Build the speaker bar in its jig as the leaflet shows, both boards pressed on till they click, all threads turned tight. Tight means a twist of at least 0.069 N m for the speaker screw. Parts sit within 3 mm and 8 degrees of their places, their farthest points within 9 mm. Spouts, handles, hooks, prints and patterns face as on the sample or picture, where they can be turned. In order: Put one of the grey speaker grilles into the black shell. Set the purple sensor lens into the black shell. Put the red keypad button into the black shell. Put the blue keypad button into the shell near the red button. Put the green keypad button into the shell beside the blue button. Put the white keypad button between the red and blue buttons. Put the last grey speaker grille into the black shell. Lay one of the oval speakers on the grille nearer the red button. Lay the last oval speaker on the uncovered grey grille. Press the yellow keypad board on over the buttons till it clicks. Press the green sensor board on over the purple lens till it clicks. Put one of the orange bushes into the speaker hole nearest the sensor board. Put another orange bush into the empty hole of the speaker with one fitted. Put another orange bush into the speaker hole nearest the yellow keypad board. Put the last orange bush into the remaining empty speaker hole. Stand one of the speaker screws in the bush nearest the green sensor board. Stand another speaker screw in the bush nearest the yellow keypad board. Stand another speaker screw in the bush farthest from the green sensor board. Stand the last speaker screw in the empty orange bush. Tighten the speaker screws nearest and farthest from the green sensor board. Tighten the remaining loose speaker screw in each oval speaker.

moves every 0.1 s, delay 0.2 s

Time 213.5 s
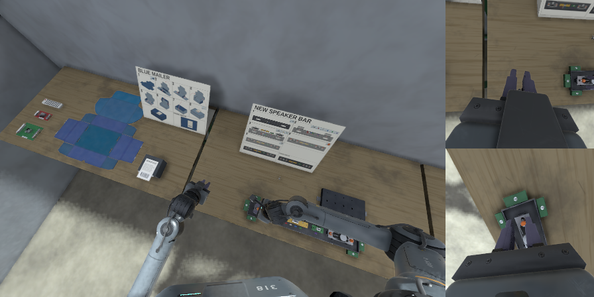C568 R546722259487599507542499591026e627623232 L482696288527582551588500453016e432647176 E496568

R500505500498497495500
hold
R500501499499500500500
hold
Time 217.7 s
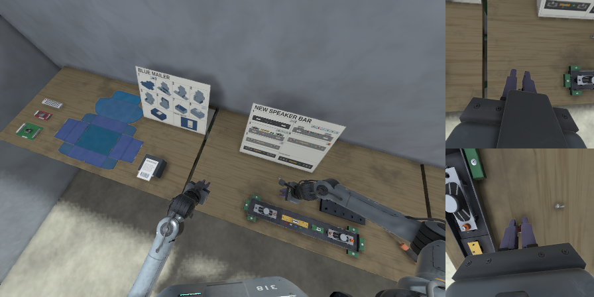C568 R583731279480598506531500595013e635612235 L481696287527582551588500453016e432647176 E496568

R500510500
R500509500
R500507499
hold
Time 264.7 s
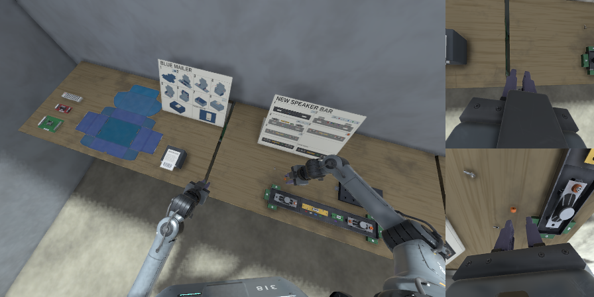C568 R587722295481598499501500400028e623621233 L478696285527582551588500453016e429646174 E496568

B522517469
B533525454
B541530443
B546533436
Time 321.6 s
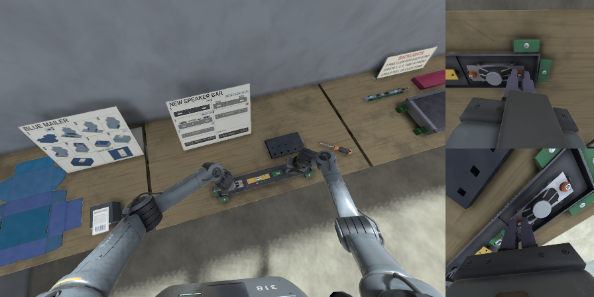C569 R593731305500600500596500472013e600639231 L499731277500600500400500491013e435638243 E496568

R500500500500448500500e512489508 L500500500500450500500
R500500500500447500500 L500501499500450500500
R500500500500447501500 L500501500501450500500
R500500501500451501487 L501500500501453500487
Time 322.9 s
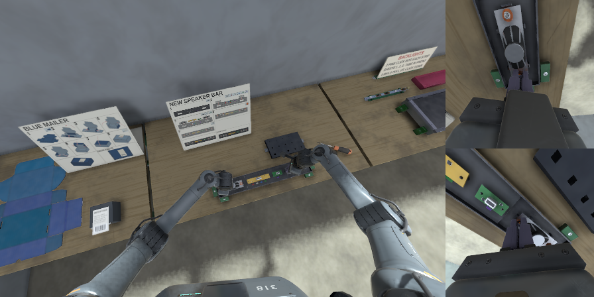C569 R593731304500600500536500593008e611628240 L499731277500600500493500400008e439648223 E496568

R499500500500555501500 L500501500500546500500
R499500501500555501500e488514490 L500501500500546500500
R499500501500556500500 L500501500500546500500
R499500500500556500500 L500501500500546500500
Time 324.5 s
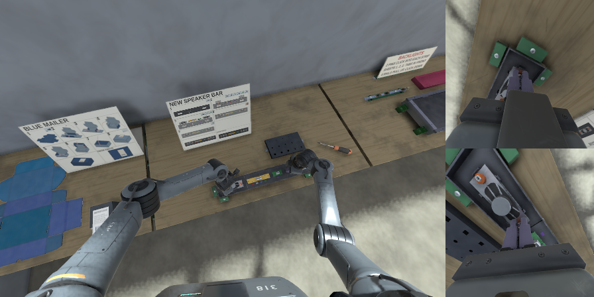C569 R593731305500600500471500404008e584648224 L499732277500600500451500587008e436628255 E496568

R500501500500556500500 L500501500500546500500
R499501500500556500500 L500501500500546500500e507489509
R499501499500556500500 L500501500500546501500
R499501499500552501510 L500501500500542501510
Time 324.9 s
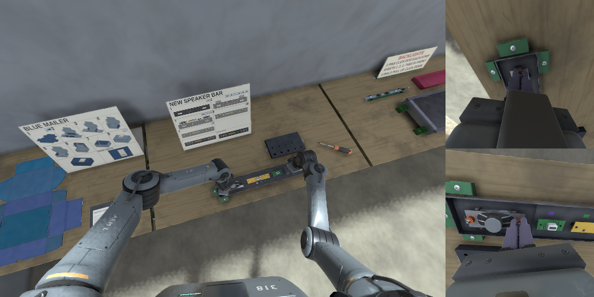C569 R593732305500600500410500457008e575650222 L499732277500600500518500598008e439622261 E496568

R499501499500532501505 L500501500500526500505
R499501499500512500500 L500501500500509500500
hold
hold
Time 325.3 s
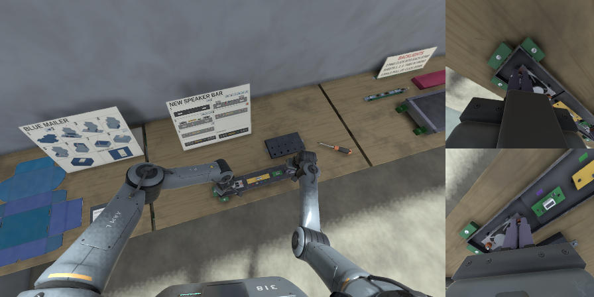C569 R593732305500600500403500524008e569651221 L499732277500600500569500572008e441618264 E496568

hold
hold
hold
R500500500500476500500 L501501500500480500500
R500499500500452500500 L501500500500460500500
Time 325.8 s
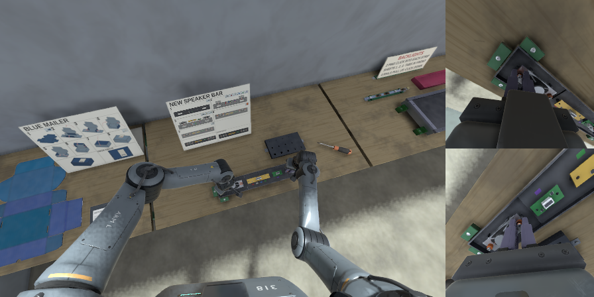C569 R593732305500600500404500527013e569651221 L499732277499600500570500571013e442617264 E496568

R502499500500445500500 L501500499501453500500
R501500500500444501500 L500500499501453500500
R500500501500444501500 L500500500500453499500
R500499501500445500500e518496505 L500500501500453499500
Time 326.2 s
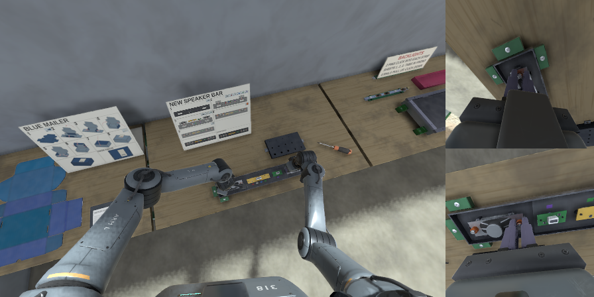C569 R593732304500600500408500461013e574651221 L499732277499600500521500598013e440621261 E496568

R500500500500445500500 L500500501501453500500
R500500500500445501500 L500500500500454500500
R500500501500445501500 L501500500500454500500
R500499501501445500500 L500500500500454500500e498516483
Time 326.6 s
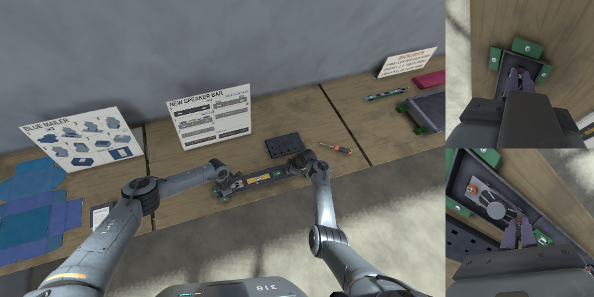C569 R593731304500600500469500405013e582648223 L499731277500600500452500588013e437627256 E496568

R500500499500445500500 L499501499500454500500
R499501499500445501500 L499501499501453500500
R500500501500445501500e520487511 L500500501501453500500
R501499500500445500500 L501500500500454500500
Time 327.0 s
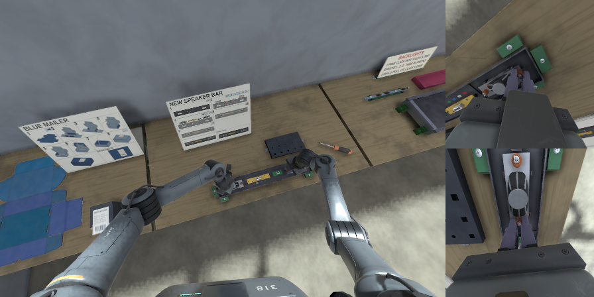C569 R593731304500600500551500414013e594643228 L499731277500600500406500535013e435634249 E496568

R499500500500445500500 L500501499500454500500
R500500500500445500500 L501500500500454500500
R500500500500444501500e513488509 L500500500500454500500
R500500500500444501500 L500500500501454500500
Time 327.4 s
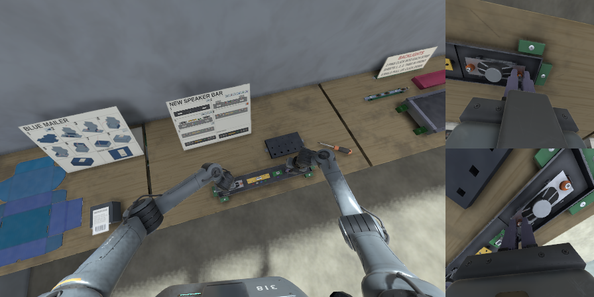C569 R593731305500600500598500481013e603637233 L499732277500600500406500465013e436639241 E496568

R499500499500445500500 L500500500501454500500
R500500500500445500500 L500500500500453500500e506512474
R500500501500444501500 L500501500500453500500
R501500500500448501488 L500501499500457500487
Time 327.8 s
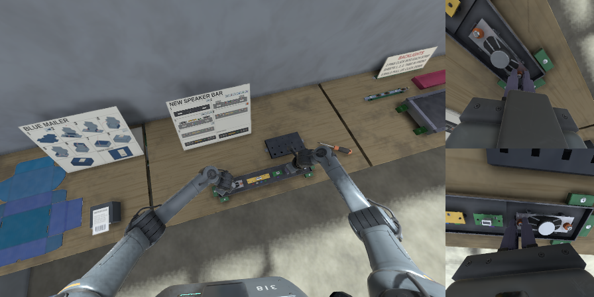C569 R593731304500600500585500553013e608632237 L499731277500600500444500417013e437644232 E496568

R501500500500468500500e504495503 L500501500501474500500
R500500500500489500500
L500501500500500500500
hold
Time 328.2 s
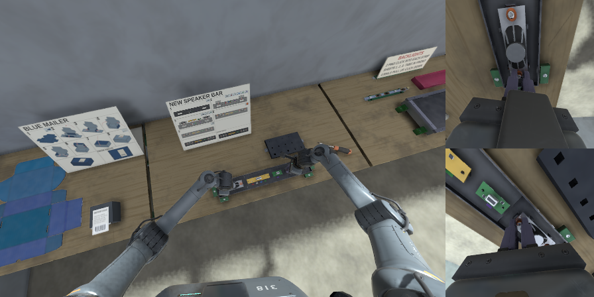C569 R593731304500600500530500595013e611627241 L499732277500600500500500400010e439648223 E496568

L500501500
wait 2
R499500500500524500500e500500500 L500501500500520500500
R499500500500547500500 L500501500500540500500
R499500501500555500500 L500501500500548500500
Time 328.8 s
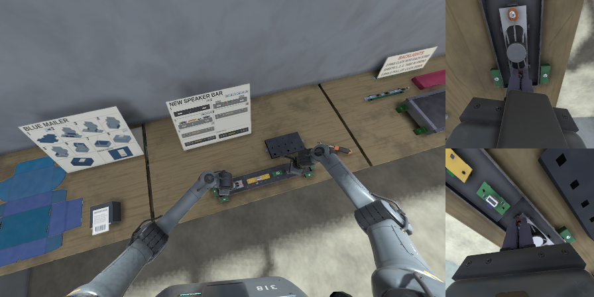C569 R593731304500600500530501595008e611627241 L499732277500600500500500400008e439648223 E496568

R499500500500556500500 L500501500500548500500
R499500500500556500500 L500501500500548500500
R499500500500555500500e488514489 L500501500500548500500
R499500500500556500500 L500501500500548501500
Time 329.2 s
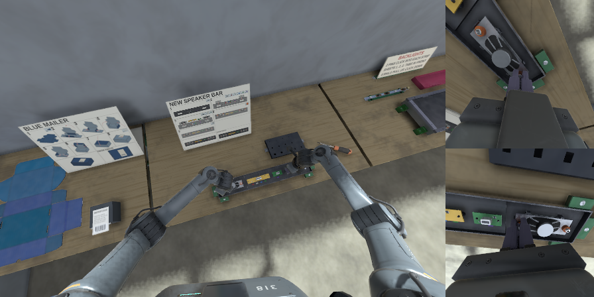C569 R593732305500600500588500547008e609630238 L499732277500600500440500420008e437644232 E496568

R499500500500556500500 L500501500500548500500
R499500500500555500500 L500501500500548500500
R499500500500555500500e481515489 L500501500500547500500
R499500500500556500500 L500501500500547500500
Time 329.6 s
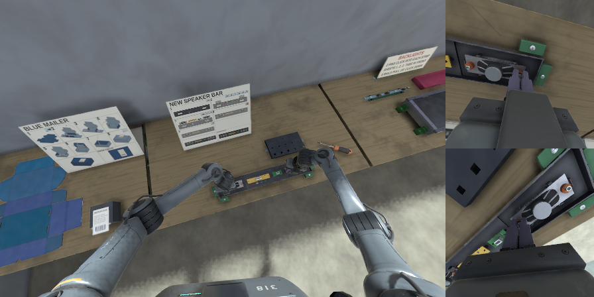C569 R593732305500600500594500465008e604636234 L499732277500600500402500478008e435639242 E496568

R499500500500556501500 L500501500500548500500
R499500500500556501500 L500501500500548501500
R499500500500556500500e474514489 L501501500500547501500e504489513
R499501500500556500500 L501502500500547500500
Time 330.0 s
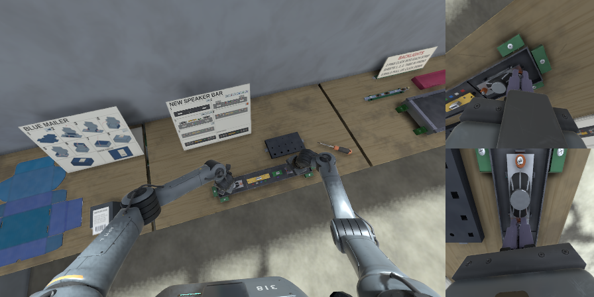C569 R593732305500600500545500411008e596642229 L499732277500600500408500539008e435633250 E496568

R499501500500556501500 L500502500500547500500
R499501500500556501500 L500502500500547500500
R499501500500556500500 L500502500500547500500
R499501500500556500500 L500502500500547500500
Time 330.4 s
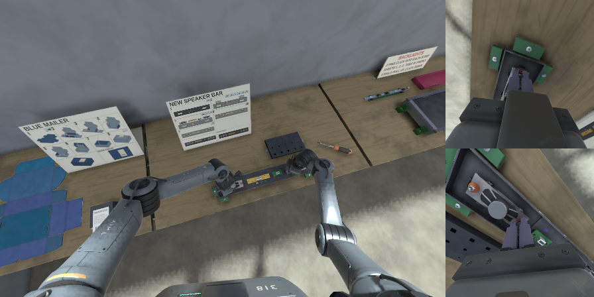C569 R593732305500600500453500411008e586647225 L499732277500600500464499593008e437627256 E496568

R499501500500556501500 L500502500500548500500
R499501500500556501500 L500502500500547501500
R499501499500552500510 L500502500500544501510
R499501499500532500505 L500502500500528500505
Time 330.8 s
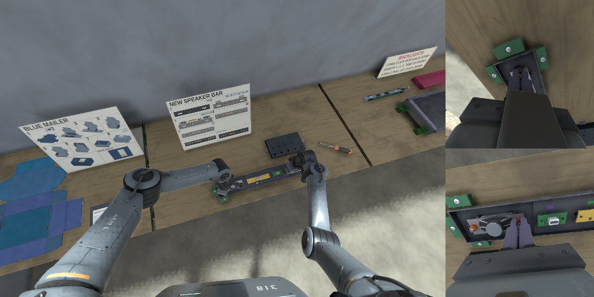C569 R593732305500600500403500477008e576650222 L499732277500600500534500594008e439621262 E496568

R499501499500511501500
hold
hold
hold
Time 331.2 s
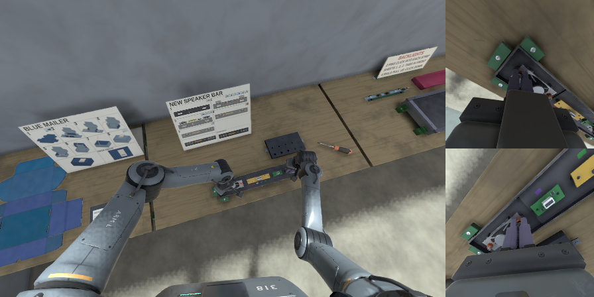C569 R593732305500600500404500527008e571651221 L499732277500600500570500572008e442617265 E496568

hold
hold
hold
R500499501500477500500 L500499500500480500500
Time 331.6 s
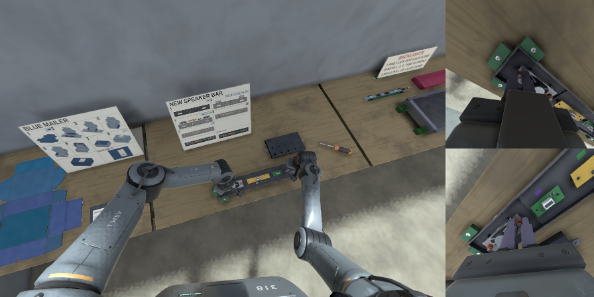C569 R593732304499600500404499526014e571651221 L499732277500600500569500572014e442617265 E496568

R501498501500453500500 L500497500500460500500
R501498500500445500500 L500498500500453500500e489516488
R500500500500446500500 L500500500500454500500
R500500500500466500500 L499501499500472500500
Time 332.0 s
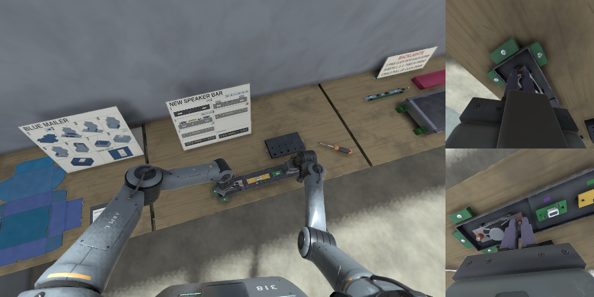C569 R593731305500600500400500492013e574651222 L499731277500600500545500589013e440619263 E496568

L500500500501491500500
hold
hold
hold
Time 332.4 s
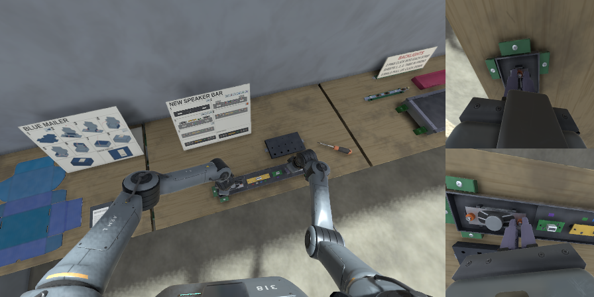C569 R593731305500600500417500444013e579649223 L499731277500600501503499600013e438623259 E496568

R500500500500476500500 L500500501500480500500
R500500500501452500500 L500499501499460499500
R502499500501445500500 L500500500499454499500
R500500500500445500500 L500500500500454500500
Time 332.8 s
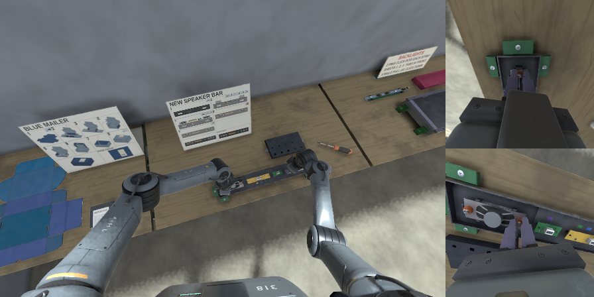C569 R593731305500600500434500425013e581649223 L499731278500600500482500598013e438624259 E496568

R499500501500444500500 L500500500500453500500
R500500500499444500500 L500500500500453500500
R500500500499445500500e521487511 L499501499500453501500
R500500500500445500500 L500501500500453501500
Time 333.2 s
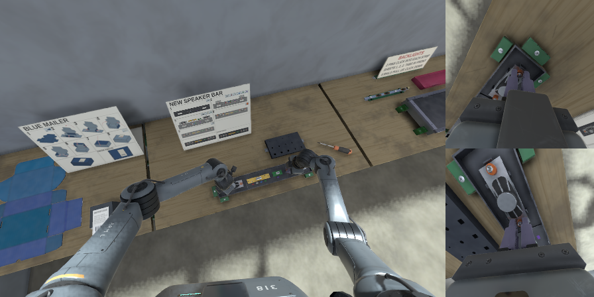C569 R593731305500600501513500401013e593644227 L499731278501600500422501563013e435630253 E496568

R500500500500445501500 L500500500500454500500
R501500500500444500500 L500500500500454500500e499515480
R500500500500444500500 L500500500500454500500
R499500499499444500500e512488509 L500501499500453500500
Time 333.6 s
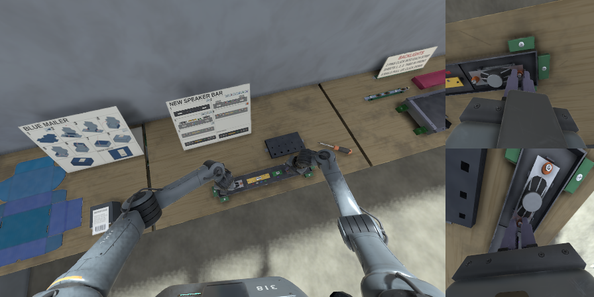C569 R593731305500600500583500444013e602638232 L499731278500600500400500497013e435636246 E496568

R500499500500445500500 L501500500501453500500
R500500500500445501500 L500500500501454500500
R500500499500444500500 L500500500500454500500
R500500500500444500500 L500500500500454500500
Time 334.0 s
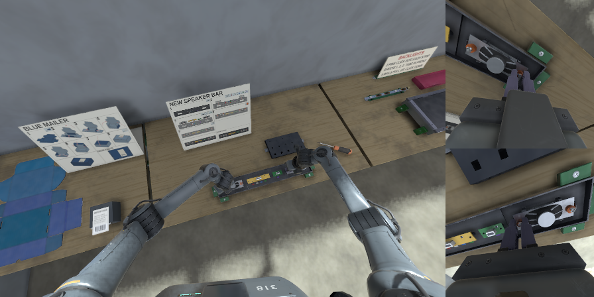C568 R598727310500600500597500524013e611629241 L503728284500600500425500433013e439638245 E496568

R500500501500444500500e505490509 L501500500500454500500
R500500500500449500487 L501501499500457500487
R499500500500468500500 L500501500500473500500
R500500500500489500500
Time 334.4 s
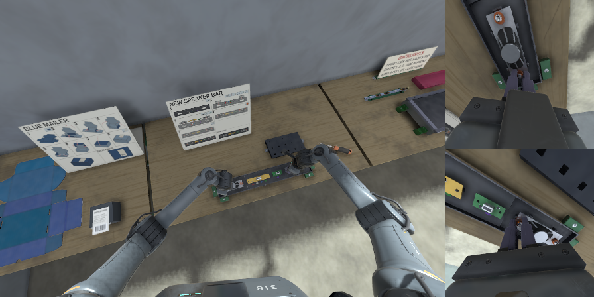C569 R593731304500600500545500589013e612627241 L499731277501600500488500401013e438647227 E496568

hold
L500500500
hold
hold
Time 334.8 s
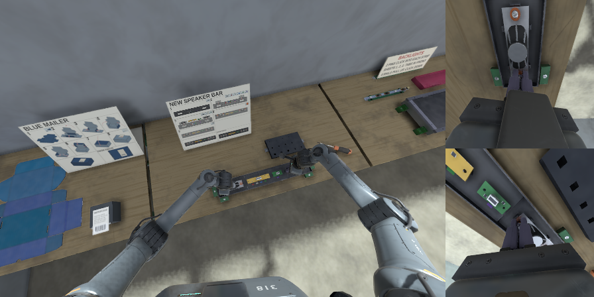C569 R593731304500600500527500596007e613625242 L499732277500600500504500400008e439648224 E496568

hold
R500500500500523500500 L500500500500517500500
R500500500500546500500 L500500500500535500500
R499500501500554500500 L500500501500541500500
R499500501500555501500e490514490 L500500500500541500500
R499500501500555501500 L500500500500541500500
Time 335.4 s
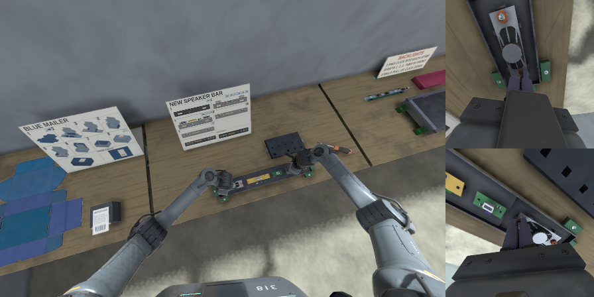C569 R593731304500600500558500581007e612627241 L499732277500600500478500403008e438646228 E496568

R499501500500555500500 L500500500501541500500
R500501500500555500500 L500500501500540500500
R499501500500555500500e487514489 L500500501500540500500
R499501500500555500500 L500500501500541500500
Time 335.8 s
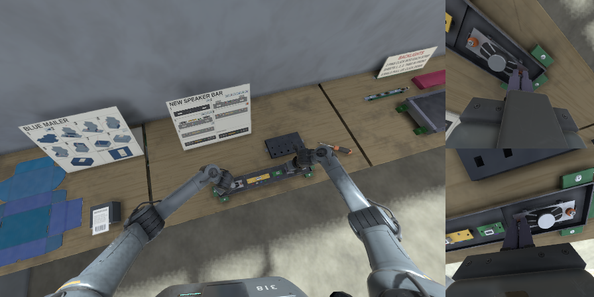C569 R593731305500600500599500511007e608632237 L499731277500600500424500434008e436642237 E496568

R499501500500555500500 L500500501500541500500
R499501500501555500500e481514488 L500500501500541500500
R499501501501555500500 L500500501501541500500
R499501501500555501500 L500500501501541500500e499491512
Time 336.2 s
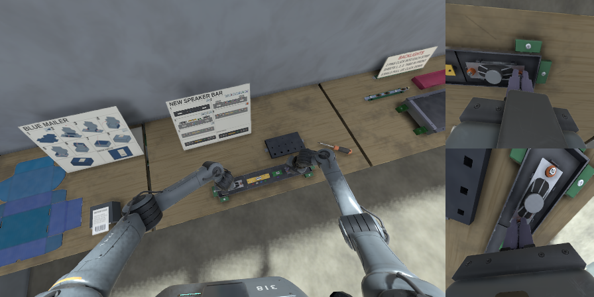C568 R598728310500600500574500432007e605635237 L503728284500600500400500493008e439633253 E496568

R500501501500555501500 L500500501500541500500
R500501501500555500500 L500500501500541500500
R500501501500555500500 L500500501500540500500
R499501501501556500500e472511488 L500500501500540500500
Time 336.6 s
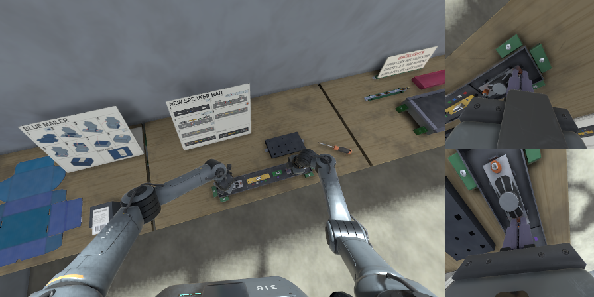C568 R598728310500600500510500400007e596641233 L503728284500600500411500546008e439629259 E496568

R499501501501556500500 L500500501500541500500
R499501501500555500500 L500500501500541500500
R500501501500555500500 L500500501500541499500
R500501500500555500500 L500500501501541499500
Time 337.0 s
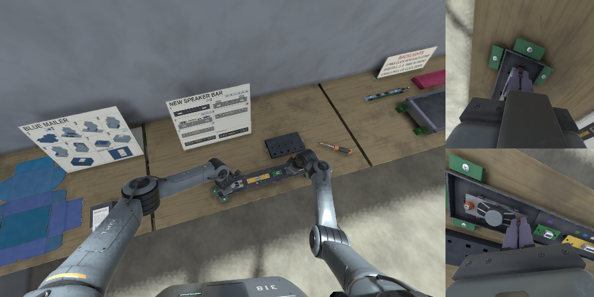C569 R593731305500600500426500432007e581649223 L499732277500600500460500592008e437627256 E496568

R500501500500555500500 L500500501501541500500
R500501500500555500500 L501500501500541500500
R500501501500552500510 L501500500500539500510
R500501501500532500506 L501501500501524500505
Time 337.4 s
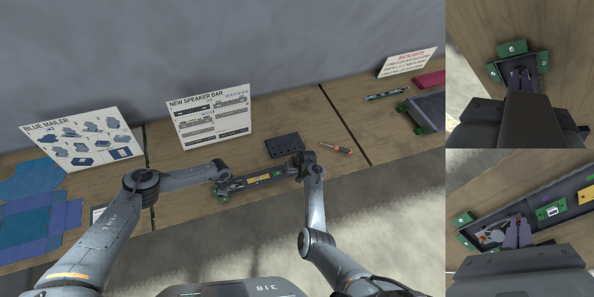C569 R593731304500600500400500509008e573651221 L499732277500600500522500598008e439621262 E496568

R500501500501511500500 L501500500500508500500
hold
R500501500500500500500
hold
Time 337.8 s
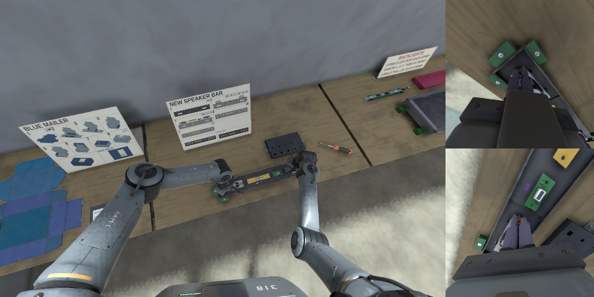C569 R593731305500600500417500555007e568651221 L499732278500600500556500583008e441617264 E496568

R500500501
hold
hold
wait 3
R501500500
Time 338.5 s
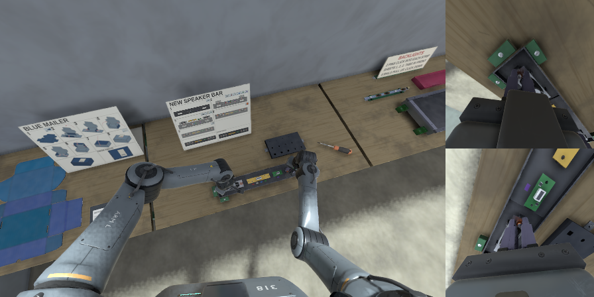C569 R593732305500600500417500556013e568651221 L499732278500600500556500583013e441617264 E496568

hold
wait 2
R499499500500485500500 L500500500500476500500
R499499500500470500500 L500499500500452500500e489518487
R500499500500466500500 L500500499500444500500
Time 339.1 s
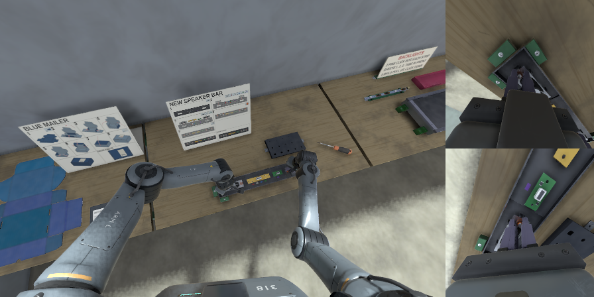C569 R593732305500600500417500556013e568651221 L499732278500600500555500583013e441617264 E496568

R500500500500465500500 L499500499500443500500
R500500501500465500500 L500500500501443500500
R500500500500465500500 L500500501500443500500
R500500500500465500500 L500500500500443500500
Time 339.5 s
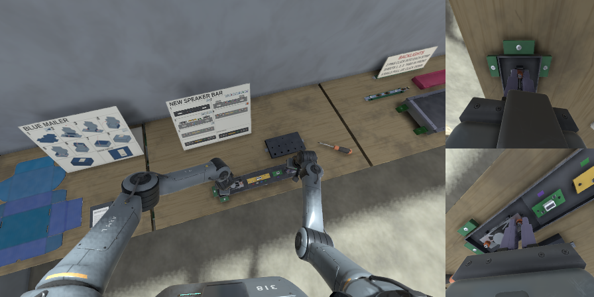C568 R598728310500600500401500512013e575647226 L503728284500600500482501598013e441621266 E496568

R500500500500466500500 L500501500500443500500
R500500501500466500500 L499501499500444500500
R500500500500465501500 L500500500500443500500
R500500500500465501500 L500500500500443500500e501517477
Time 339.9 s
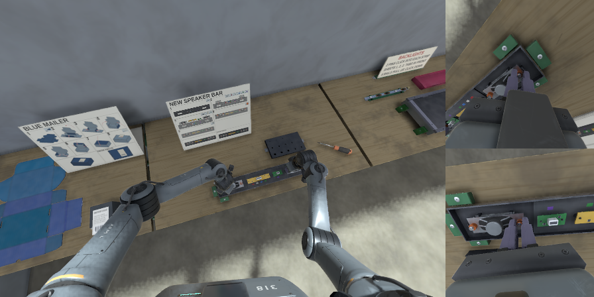C568 R598728310501600500409501460013e581646227 L503728284500600500413500549013e439629259 E496568

R500500500500466500500 L501500500500443500500
R500500500500466500500 L500500499500443500500
R500500500500465500500 L501500500500444500500
R500499501500465500500 L501500500500444500500
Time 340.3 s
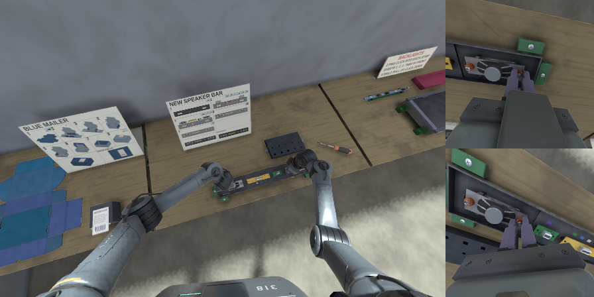C569 R593731305500600500444500417013e584648224 L499731277500600500407500464013e435639241 E496568

R500500500500466500500 L501500500500443500500
R500501500500466500500 L500501500500443501500
R500501500499468500487 L500501499500448501487
R501500500499481500500 L500500500500468500500
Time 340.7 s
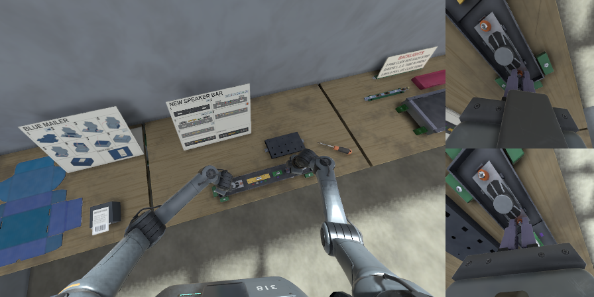C569 R593731305500600500494501400013e592645227 L499731277501600500468500405013e437645230 E496568

R500500500500494500500 L499500501500489500500
hold
hold
hold
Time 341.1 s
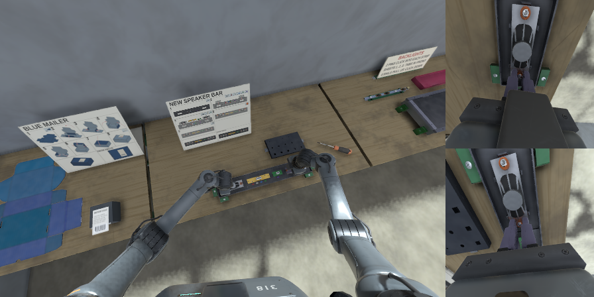C569 R593731305501600500524500403013e596642229 L499731277500600499518499402013e440648223 E496568

hold
hold
R500500501500515500500 L501500500501524500500
R500500501500530500500 L501500500501548500500
R500500501501535500500e483510491 L500500500500557500500
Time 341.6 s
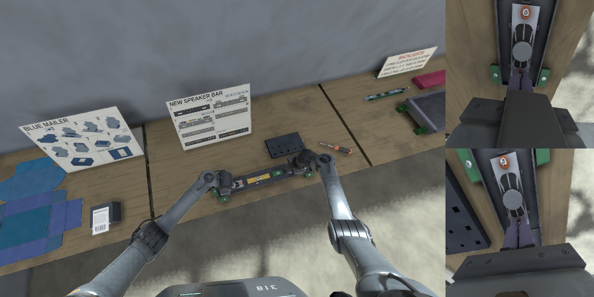C569 R593731305501600500522500402007e596642229 L499731277500600500513500401008e440648223 E496568

R500500500501535500500 L500500500499557500500
R500500500500536500500 L499500500499557500500
R500500500500535500500 L499500500500557500500e496486523
R500500500500535500500 L499500500500557500500
